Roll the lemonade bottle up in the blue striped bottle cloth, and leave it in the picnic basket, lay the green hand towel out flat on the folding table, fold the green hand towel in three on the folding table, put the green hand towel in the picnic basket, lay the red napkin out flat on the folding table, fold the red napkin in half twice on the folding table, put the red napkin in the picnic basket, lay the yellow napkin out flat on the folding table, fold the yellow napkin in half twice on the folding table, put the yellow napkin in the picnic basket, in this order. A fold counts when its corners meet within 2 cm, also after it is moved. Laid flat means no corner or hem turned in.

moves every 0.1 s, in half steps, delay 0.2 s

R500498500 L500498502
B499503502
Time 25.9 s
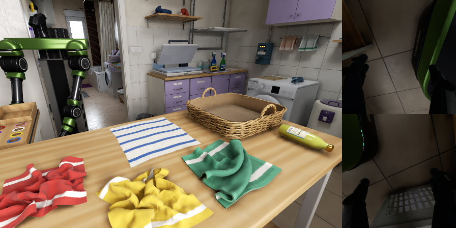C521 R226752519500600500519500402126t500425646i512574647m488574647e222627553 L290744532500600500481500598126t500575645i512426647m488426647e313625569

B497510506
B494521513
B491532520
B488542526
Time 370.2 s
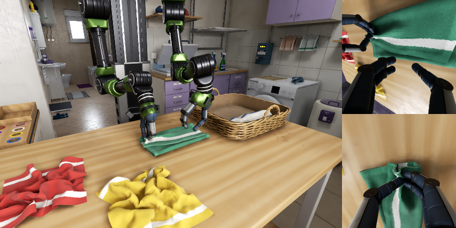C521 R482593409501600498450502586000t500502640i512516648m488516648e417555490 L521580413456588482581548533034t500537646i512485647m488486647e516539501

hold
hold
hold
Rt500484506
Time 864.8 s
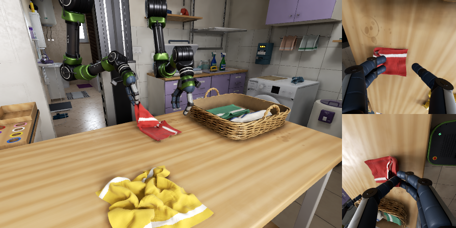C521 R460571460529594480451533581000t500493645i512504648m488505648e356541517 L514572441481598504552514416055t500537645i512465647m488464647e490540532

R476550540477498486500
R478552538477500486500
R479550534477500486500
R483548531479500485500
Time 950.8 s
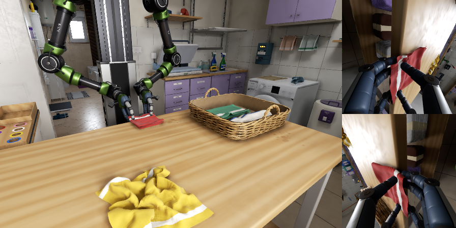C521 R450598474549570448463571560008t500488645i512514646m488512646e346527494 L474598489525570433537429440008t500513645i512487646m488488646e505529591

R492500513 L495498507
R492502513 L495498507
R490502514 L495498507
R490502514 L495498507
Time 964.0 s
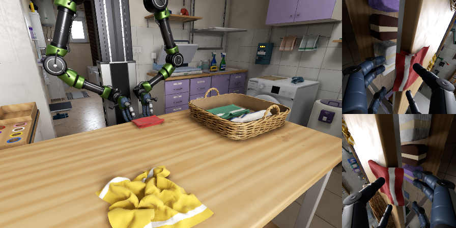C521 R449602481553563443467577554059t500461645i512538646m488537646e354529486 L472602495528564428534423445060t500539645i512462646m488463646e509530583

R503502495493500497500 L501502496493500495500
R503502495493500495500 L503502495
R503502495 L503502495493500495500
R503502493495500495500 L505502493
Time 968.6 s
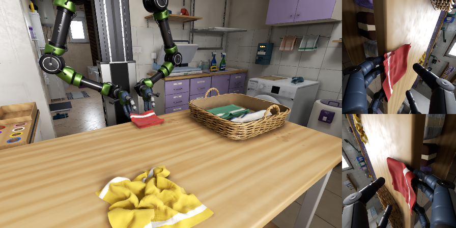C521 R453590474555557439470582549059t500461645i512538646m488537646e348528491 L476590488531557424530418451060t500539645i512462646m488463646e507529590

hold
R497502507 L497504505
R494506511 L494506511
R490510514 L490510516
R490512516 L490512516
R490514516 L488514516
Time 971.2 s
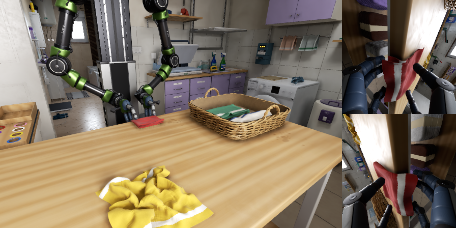C521 R454602473555557439470582549059t500461645i512538646m488537646e354531495 L477602487531557424531418451060t500539645i512462646m488463646e501531586

R498486500 L498486500
R500486502 L500486500
R498488500 L500486500
R500488502 L500488500
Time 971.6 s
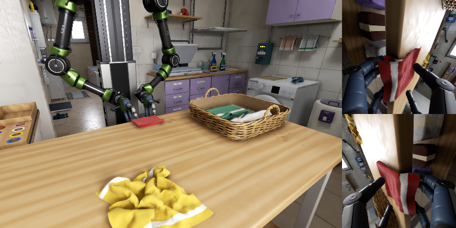C521 R454600473555557439470582549059t500461645i512538646m488537646e353530495 L477600487531557424531418451060t500539645i512462646m488463646e502531588

R500486500 L500486500
R500486502 L498486502
R498484502 L498484502
R498484502 L498484502
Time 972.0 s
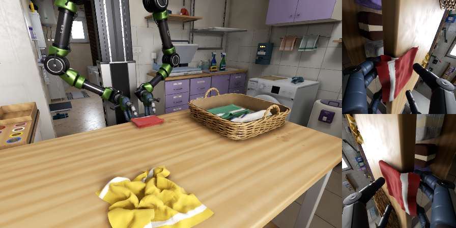C521 R454598473555557439470582549059t500461645i512538646m488537646e352530494 L477598487530557424530418451060t500539645i512462646m488463646e503530588

R498484502 L498484502
R498484500 L500484502
R498484500 L500484502
R500484500 L500484500
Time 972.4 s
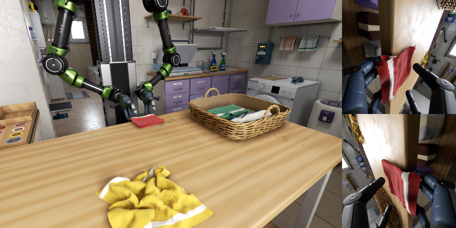C521 R454596473555557439470582549059t500461645i512538646m488537646e351529494 L477596487531557424530418451060t500539645i512462646m488463646e504530589

R500484500 L500484500
R500484502 L500484500
R500484500 L500484500
R500484500 L500484500
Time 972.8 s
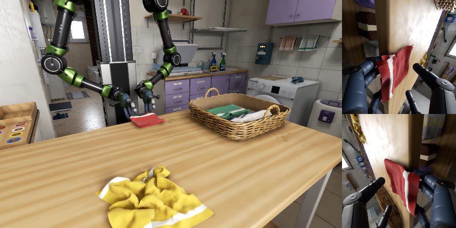C521 R454593473555557439470582549059t500461645i512538646m488537646e349529493 L477593487530557424530418451060t500539645i512462646m488463646e505529590

R500484500 L500484502
R500484500 L500484500
R500484500 L500484500
R500484500 L500484498
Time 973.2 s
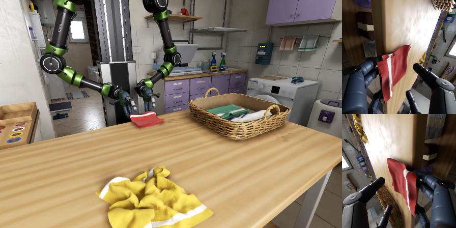C521 R454591473555557439470582549059t500461645i512538646m488537646e348528493 L477591487531557424530418451060t500539645i512462646m488463646e506529591

R500484500 L500484500
R500488500 L500488500
hold
hold
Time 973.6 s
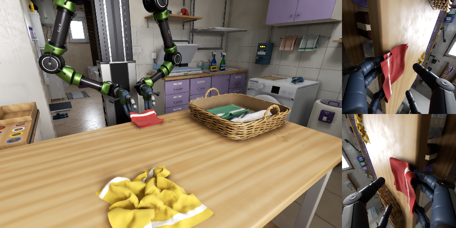C521 R454588473555557439470582549059t500461645i512538646m488537646e347528493 L477588487530557424531418451060t500539645i512462646m488463646e506528592

hold
hold
R497504507t500497500i500504500m500504500 L497504505t500503500i500497500m500496500
R494508511498500498500 L494508511500500498500
R490512516 L490512516498500498500
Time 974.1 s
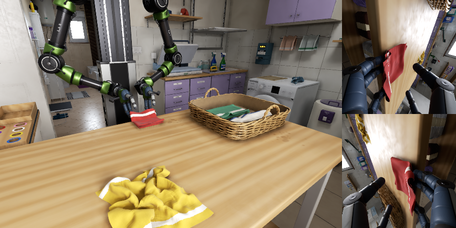C521 R454588473555557439470582549059t500461645i512538646m488537646e347527493 L477588487531557424530418451060t500539645i512462646m488462646e507528592

R488514516496500499500 L489514518
R488516516 L489516518498500498500
R489516518496500499500 L489516518498500498500
R489520520495500497500 L489518518495500497500
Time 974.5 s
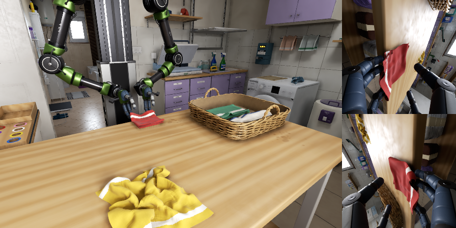C521 R452589475556555438470583547065t500458645i512541646m488541646e348528490 L475589489531556423530417452065t500542645i512460646m488459646e508528590

R489522520 L487520518495500497500
R489524518495500497500 L489524518495500497500
R490526516495500497500 L490526516495498497500
R492530513495500497500 L492530513495498497500
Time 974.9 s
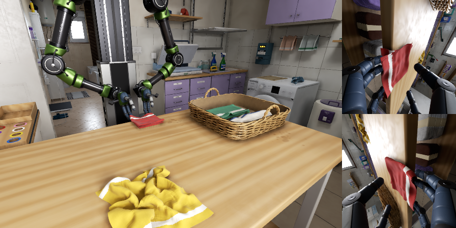C521 R451593478557553437472584545066t500458645i512541646m488541646e352529487 L474592492532554422529416454065t500542645i512460646m488459646e509529586

R493532509495500497500 L494532511495500497500
R495532507495500497500 L495534507495500497500
R498532502 L498534502495500497500
R502534498496500499500 L501534496
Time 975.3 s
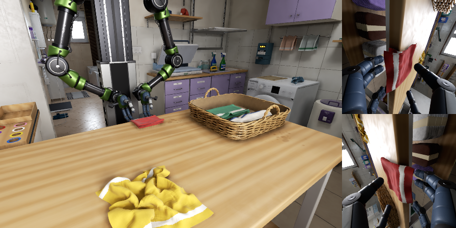C521 R450597480558550435473586543066t500458645i512541646m488541646e357530486 L473597494533551421527414456065t500542645i512460646m488459646e508531581

R505532491 L505532491498500498500
R508526487 L508526487498500498500
R511518482 L510516484
R515510479 L515510479
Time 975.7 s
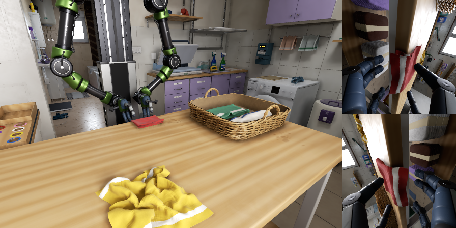C521 R450602479558548434474587541066t500458645i512541646m488541646e360532488 L473602493534549419526413458065t500542645i512460646m488459646e504532579

R516504475 L516504475
R518502473 L518502473
R517500471498500498500 L517500471
R518500473 L518500473
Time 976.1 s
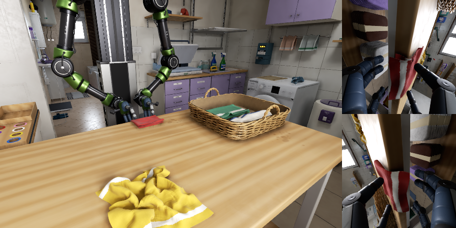C521 R452604475558548434474587541066t500458645i512541646m488541646e360532492 L475604490534548419526413459065t500542645i512460646m488459646e501533580

R516500473 L516500473
R514500475500500500500 L516500477
R513498478 L514500477
R513498480 L513498480
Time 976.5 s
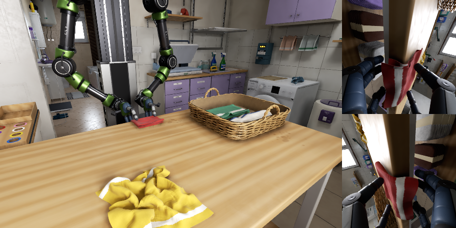C521 R455604471558547434475588541066t500458645i512541646m488541646e360533497 L478604485534548419526413459065t500542645i512460646m488459646e497533583

R511498482 L511498482
hold
R503498493
hold
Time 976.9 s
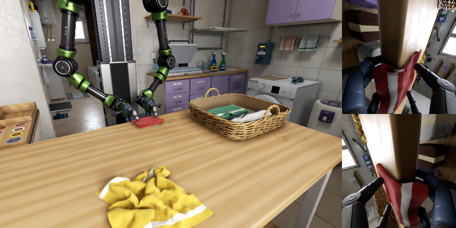C521 R457604467558547434475588541066t500458645i512541646m488541646e360533500 L480604482534548419526413459065t500542645i512460646m488459646e495533584

L500500500
R500500500
hold
Rt500504500i500496500m500496500 Lt500496500i500504500m500504500
Rt500505500i500495500m500495500 L500500500t500495500i500505500m500505500
R502500500t500505500 Lt500495500i500505500
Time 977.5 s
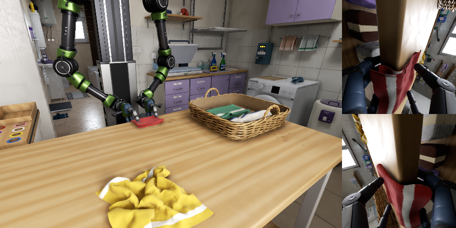C521 R457604467558547434475588541066t500458645i512541646m488541646e360533501 L480604481534548419526413459065t500542645i512460646m488459646e494533584

Rt500505500i500495500m500495500 L502502498t500495500i500505500m500505500
R502502500t500502500i500499500m500499500 Lt500498500i500501500m500502500
R500502500t500507499i500495500m500495500 Lt500493499i500505500m500505500
Rt500502500i500498500m500498500 L500502500t500498500i500502500m500501500
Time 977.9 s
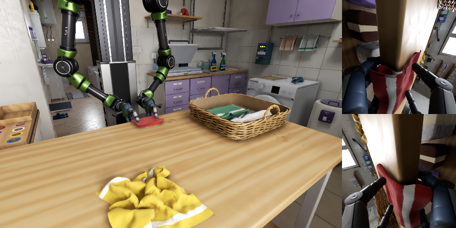C521 R458604467558547434475588541054t500464645i512536646m488536646e360533501 L480604481534548419526413459054t500536645i512465646m488464646e494533584

R498502500t500508499i500494500m500494500 Lt500492498i500506499m500506499
Rt500513497i500489498m500489498 L498504502t500502500i500499500m500501500
R498504500t500509498i500492499m500492499 Li500499500
Rt500505499 Lt500504501m500498501
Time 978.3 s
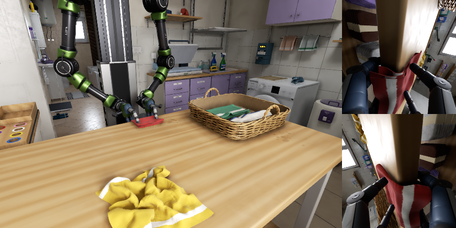C521 R458605467558547434475588541045t500470645i512532646m488532646e360533501 L481605481534548419526413459045t500531645i512469646m488468646e494534584

Rt500503500i500498500m500496500
Rt500503500i500499500m500498500
Rt500502500i500500501
R500502500m500499500
Rt500501500i500501500 Lt500499500
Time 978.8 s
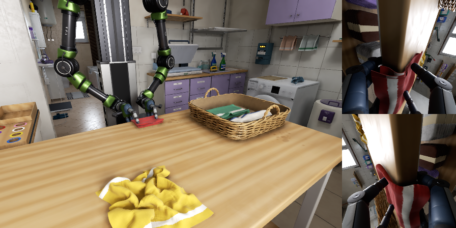C521 R458605467558547434475588540041t500470645i512528646m488529646e360533501 L480605481534548419526413459050t500535645i512467646m488467647e493534583

hold
Rt500501501 L500500500t500497500i500502500m500502500
Rm500499500 L502500498t500496499i500503500m500503499
Rm500499500 Lt500498500i500502500m500502500
Rm500501500 L502500498t500494499i500504500m500504499
Lt500499500i500500501m500500501
Li500499500
Lm500499500
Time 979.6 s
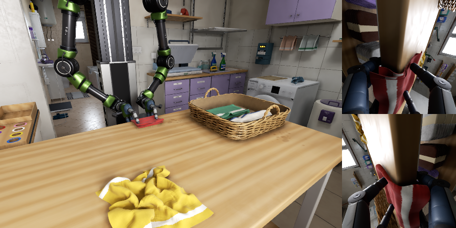C521 R458605467558547434475588541043t500469646i512529646m488529647e360533501 L481605481534548419526413459045t500532645i512470646m488470646e493534583

Rm500499500 Lt500500501i500499500
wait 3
Lt500498500
R498502502
R499502504 L498500502t500498499
R497502507 L497502505
R495500507t500497499i500504500m500504500 L495502507t500498499
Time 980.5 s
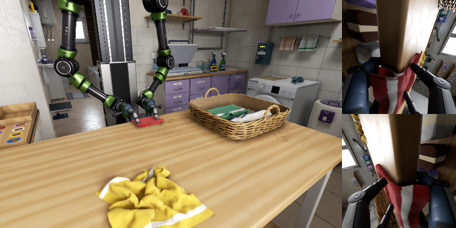C521 R458605467558547434475588541043t500469646i512529646m488529647e360533501 L481605481534548419526413459047t500533646i512469647m488469646e493534583

R493500509t500497499 L493502509
Rt500497499 L495500509
Lt500497500
Rt500500501 Lt500496500
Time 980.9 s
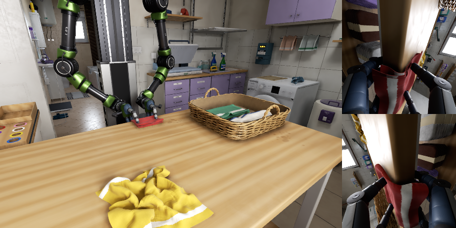C521 R457605468558547434475588541048t500467645i512531646m488531647e360533500 L480605482534548419526413459047t500534645i512469647m488469646e494534583

Rt500501500
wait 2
Lt500496499
hold
R500502500
hold
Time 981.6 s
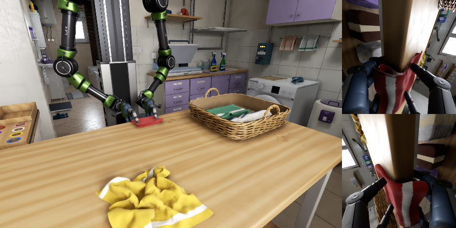C521 R457605468558547434475588541049t500466645i512533646m488533646e360533500 L480605482534548419526413459047t500533646i512469647m488469646e494534583

R500504500
R498504502
L499502504
R497502507 L497502507
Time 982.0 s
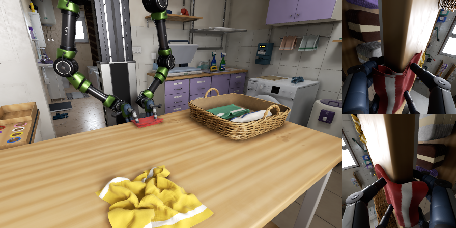C521 R457605468558547434475588541049t500466645i512533646m488533646e360533500 L480605482534548419526413459046t500532645i512469647m488469646e494534583

R495500507 L495502509
R495500509t500501500 L495502509
R495500507t500501501 L495500509t500496500
R495500507 L495500509
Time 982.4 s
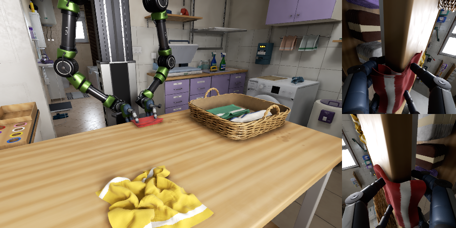C521 R456606469558547434475588541051t500465645i512533646m488533646e361533500 L479605483534548419526413459046t500533645i512469647m488469646e495534583

R495500509 L495500509
R495500509t500503500 L493502509
R495500509 L493502509t500496499
R495500507 L495502509
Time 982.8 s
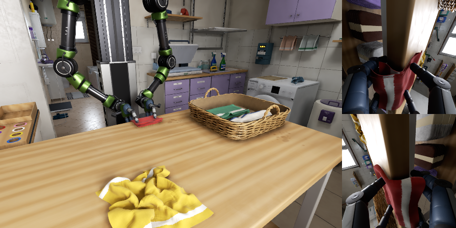C521 R456606470558547434475588541051t500464646i512533646m488533646e361533499 L479605484534548419526413459046t500532646i512469647m488469646e496533583

R493500507 L495502509
R495500507t500503499 L495502509
Rt500504499
R499500504
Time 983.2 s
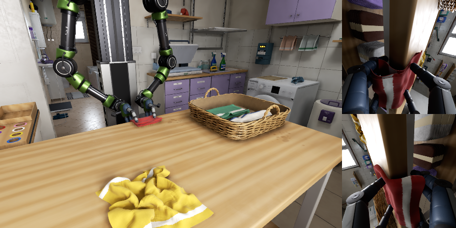C521 R455606471558547434475588541051t500465646i512533646m488533646e361533498 L478605485534548419526413459046t500532645i512469647m488469646e497533582

hold
hold
hold
R500498500 L500498502
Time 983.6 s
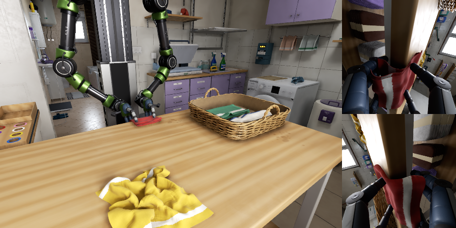C521 R454606472558547434475588541050t500465646i512533646m488533646e361533497 L477605486534548419526413459046t500532645i512469647m488469646e497533582

R500494502 L499496504
R498492502 L499494504
R499492504t500503499 L497492505
R497492505 L497494507
R497494507t500499500 L495494507
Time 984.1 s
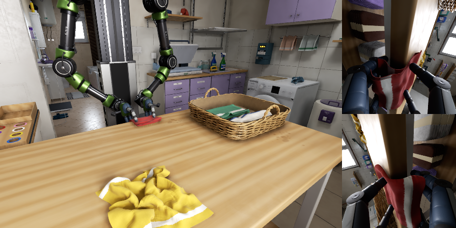C521 R454605472558547434475588541048t500467645i512533646m488533646e360533497 L477605486534548419526413459045t500531645i512469647m488469646e498533582

R495494509500500502500t500497500 L493496509t500501500
R494496511t500497501 L494496511t500503501
R494496511 L494498511
R493494509 L495496509
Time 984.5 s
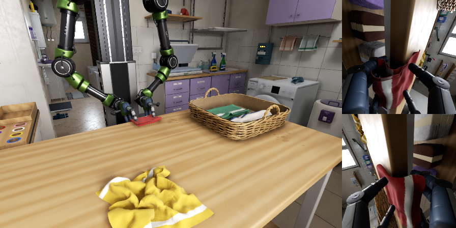C521 R454604473558548434475588541048t500468645i512533646m488533646e360533496 L477604487534548419526413459043t500529645i512469647m488469646e499533582

R495490507502500500500 L495494507t500501500
R495488507 L495490507
R497486507 L497488505502500502500
R497484505502500502500 L497486505
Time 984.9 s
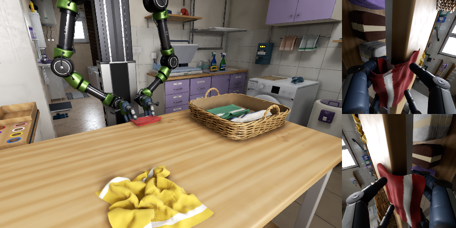C521 R453603474558548434474587541050t500466646i512533646m488533646e359532494 L476603489534548419526413459045t500532646i512469647m488469646e500533582

R499484504 L497486505502500502500
R497484505505500503500 L497486507502500502500
R497486507 L497486507505500503500
R495486507505500503500 L497486507505500503500
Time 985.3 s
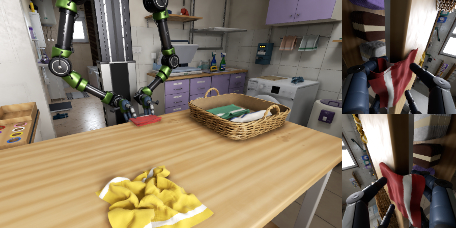C521 R453601475557549435474587542050t500466646i512533646m488533646e357531492 L475601489534549420526413458046t500532646i512469647m488469646e502532582

R497484507505500503500 L495486507507500503500
R497484507505500503500 L495486507505500503500
R497484505507500503500 L497486507507500503500
R497484505507500503500 L497484505505500503500
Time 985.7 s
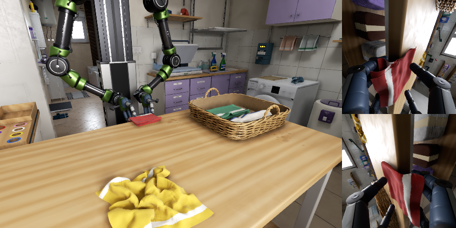C521 R452599476557552436472585544050t500466646i512533646m488533646e355531491 L475599490533552421528415456046t500532646i512469647m488469646e504531584

R497486505507500503500 L497484505505500503500
R497486505505500503500 L497484505505500503500
R497484505505500503500 L499484504505500503500
R499484504505500503500 L498484502507500503500
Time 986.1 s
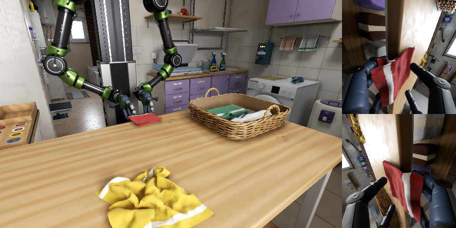C521 R452597476556555438471583547050t500466646i512533646m488533646e353529489 L474597491532555423529417453046t500532646i512469647m488469646e506530585

R498488502 L498488502505500503500
hold
hold
hold
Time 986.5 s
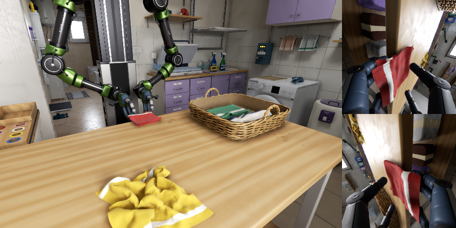C521 R451594477555558439469581549050t500466646i512533646m488533646e351529488 L474595491531558424531419450046t500532646i512469647m488469646e508529586

hold
R499500504502500502500t500505500i500496501m500495500 L498502502502500500500t500495500i500505500m500504500
R497502507 L497502505502500502500
R495504509505500503500t500505500i500495500m500495500 L495504507505500503500t500495500i500505500m500504500
R495506509505500503500t500505500i500495500m500495500 L495504509505500503500t500495500i500505500m500504500
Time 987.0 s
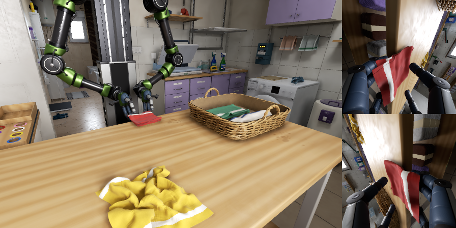C521 R451594477554558440469581550046t500468646i512531647m488531647e351528488 L474595492531558425531419450042t500530646i512471647m488471646e508529586

R495506509507500503500t500505500i500494500m500495500 L495506509505500503500t500495500i500505500m500504500
R495506509507500503500t500505500i500495500m500495500 L493506509505500503500t500495500i500505500m500504500
R493506509507500503500t500505500i500495500m500495500 L493506509507500503500t500495500i500505500m500504500
R493506509505500503500t500506500i500495500m500495500 L493506509507500503500t500495500i500505500m500504500
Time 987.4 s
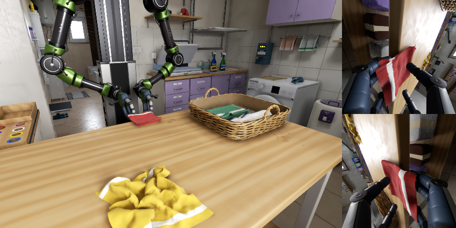C521 R450595479553561441467579552034t500474646i512525647m488525646e351528487 L473596493529561426532421448031t500524646i512477647m488475646e509529586

R493506509505500503500t500505500i500495500m500495500 L494506511507500503500t500495500i500505500m500504500
R493506509505500503500t500505500i500495500m500495500 L494506511505500503500t500495500i500505500m500504500
R495504507505500503500t500505500i500495500m500495500 L495504509505500503500t500495500i500505500m500504500
R495504507505500503500t500505500i500495500m500495500 L497504507505500503500t500495500i500505500m500504500
